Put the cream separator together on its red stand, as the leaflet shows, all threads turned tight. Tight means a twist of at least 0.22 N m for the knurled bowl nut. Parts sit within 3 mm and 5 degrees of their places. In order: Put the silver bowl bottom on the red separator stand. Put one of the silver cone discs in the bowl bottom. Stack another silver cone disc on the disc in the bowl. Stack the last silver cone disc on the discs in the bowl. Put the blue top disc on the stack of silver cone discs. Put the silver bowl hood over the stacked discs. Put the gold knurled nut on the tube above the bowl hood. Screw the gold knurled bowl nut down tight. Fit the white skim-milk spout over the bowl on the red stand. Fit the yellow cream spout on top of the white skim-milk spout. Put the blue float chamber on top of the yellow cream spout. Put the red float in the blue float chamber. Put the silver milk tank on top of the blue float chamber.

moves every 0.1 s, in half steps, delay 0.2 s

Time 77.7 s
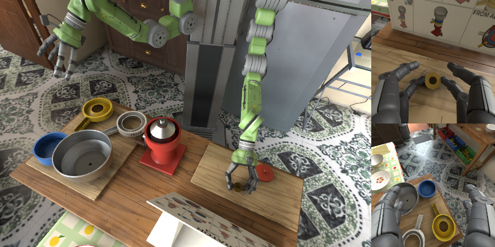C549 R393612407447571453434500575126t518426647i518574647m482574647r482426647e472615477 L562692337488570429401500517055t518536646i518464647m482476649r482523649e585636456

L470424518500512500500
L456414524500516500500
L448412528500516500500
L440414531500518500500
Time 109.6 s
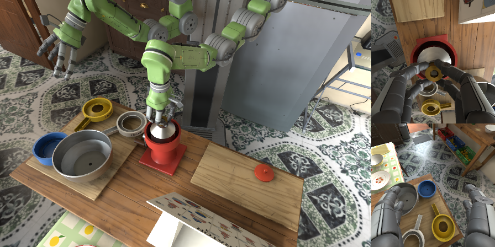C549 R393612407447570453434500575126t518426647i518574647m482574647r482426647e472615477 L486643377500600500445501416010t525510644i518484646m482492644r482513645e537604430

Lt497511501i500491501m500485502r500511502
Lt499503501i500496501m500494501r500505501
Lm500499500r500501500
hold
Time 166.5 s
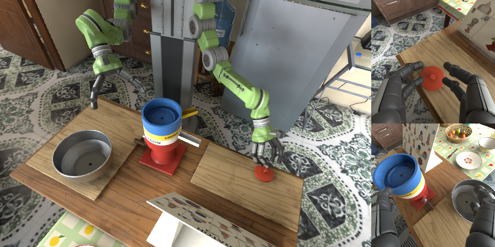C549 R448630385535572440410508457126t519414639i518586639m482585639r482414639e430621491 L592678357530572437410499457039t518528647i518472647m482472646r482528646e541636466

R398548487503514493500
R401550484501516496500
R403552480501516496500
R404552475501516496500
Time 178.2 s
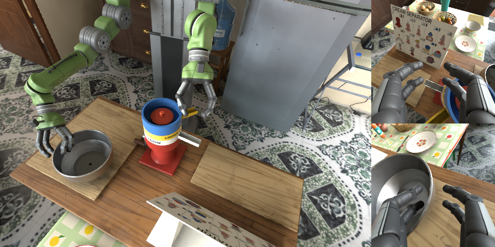C549 R388678362524571434403521488040t519472647i518528646m482528647r482472646e407623472 L516617361499572430400499501040t518528647i518472647m482472647r482528647e523617468

L601510461498486500500
L601516461498486500500
L598520459498484498500
L596526460498484498500
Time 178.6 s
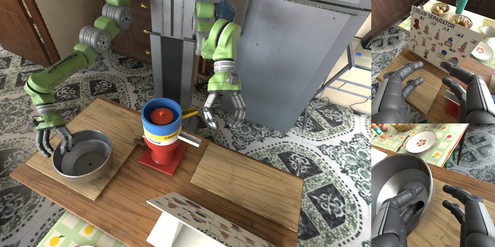C549 R388678362524571434403521488040t519472647i518528646m482528647r482472646e407623472 L538619352506572431400499491040t518528647i518472647m482472647r482528647e529615462

L593528462498486498500
L580526469498488498500
L561520476498490498500
L532510488
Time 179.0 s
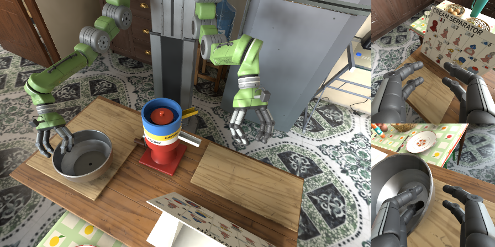C549 R388678362524571434403521488040t519472647i518528646m482528647r482472646e407623472 L558625343514571431402500480040t518528647i518472647m482472647r482528647e535614455

hold
L498498502500498500500
hold
hold
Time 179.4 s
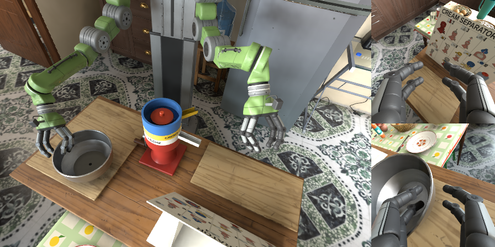C549 R388678362524571434403521488040t519472647i518528646m482528647r482472646e407623472 L564627340516571431403500477040t518528647i518472647m482472647r482528647e538614452

hold
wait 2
L497498505
hold
L498498502
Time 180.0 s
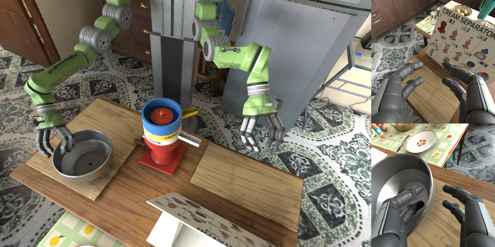C549 R388678362524571434403521488040t519472647i518528646m482528647r482472646e407623472 L564627340517571432403500476040t518528647i518472647m482472647r482528647e538614452

hold
hold
Rt500505500i500496500m500495500r500505500
hold
Rt500505500i500496500m500495500r500505500
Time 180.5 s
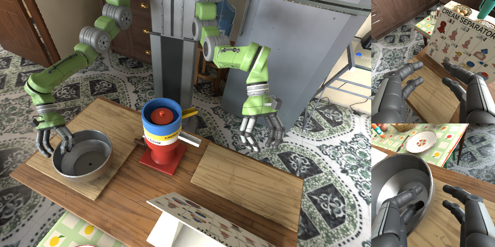C549 R388678362524571434403521488040t519472647i518528646m482528647r482472646e407623472 L564627340517571432403500476040t518528647i518472647m482472647r482528647e538614452

Rt500505500i500496500m500495500r500505500
Rt500505500i500496500m500495500r500505500
Rt500505500i500496500m500495500r500505500
Rt500505500i500496500m500495500r500505500
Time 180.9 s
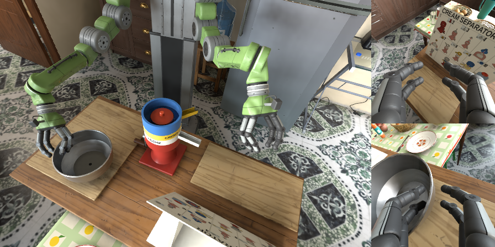C549 R388678362524571434403521488029t519478647i518523646m482522647r482478646e407623472 L564627340517571432403500476040t518528647i518472647m482472647r482528647e538614452

Rt500505500i500496500m500495500r500505500
Rt500505500i500496500m500495500r500505500
Rt500505500i500496500m500495500r500505500
Rt500505500i500496500m500495500r500505500
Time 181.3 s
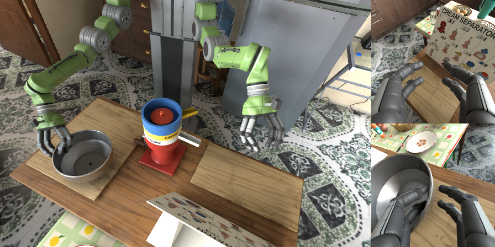C549 R388678362524571434403521488017t519485647i518518646m482516647r482484647e407623472 L564627340517571432403500476040t518528647i518472647m482472647r482528647e538614452

Rt500505500i500496500m500495500r500505500
Rt500505500i500496500m500495500r500500499
Rt500505500i500496500m500495500r500499500
Rt500501500i500496500m500495500r500498500
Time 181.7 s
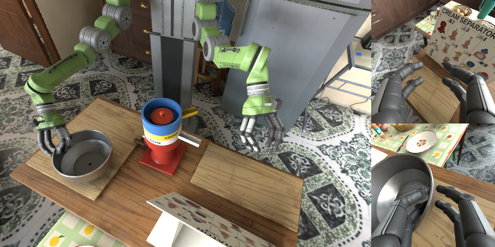C549 R388678362524571434403521488006t519491647i518514646m482510647r482488647e407623472 L564627340517571432403500476040t518528647i518472647m482472647r482528647e538614452

Ri500496500
Rt500499499i500495500m500499499
Ri500498500
Rt500511495i500488494m500486493r500513494
Rt500520490i500477486m500473485r500526487
